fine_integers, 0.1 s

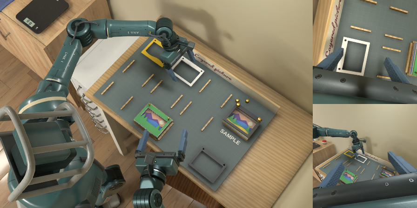R 376 -17 1288, 51 82 -26, 84 -42 34, 110. L 560 315 994, 21 -39 -90, -86 -51 2, 102. Base. Camera 286 -383 2379, 8 39 -92, 94 -32 -5
37599,-1718,128793,-17158,-14084,-16172,11000,55998,31490,99438,24756,-14059,5634,10233,0,0,0

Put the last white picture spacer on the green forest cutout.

37593,-1723,128794,-17148,-14085,-16171,11000,57950,33076,99078,24831,-13994,5829,10233,0,0,0
